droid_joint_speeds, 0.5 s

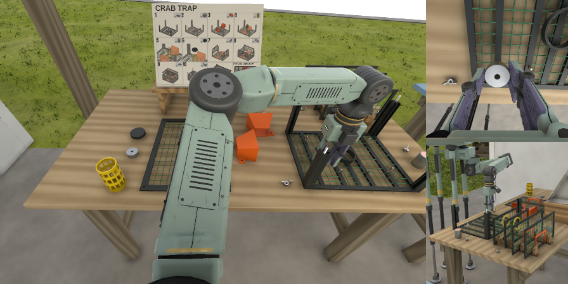R joints 23 108 97 83 72 86 -80, 475 -523 76, 1 1 -100, -42 -91 -1, 38. Torso joints 615. Base. Head -24 44. Camera 231 -34 549, 66 -29 -69, -41 -91 0

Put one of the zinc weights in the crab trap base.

[0.01, -0.04, 0.04, 0.01, 0.04, -0.05, 0.00, 0.79, 0.000, 0.000, 0.000, 0.000, 0.00, 0.00]
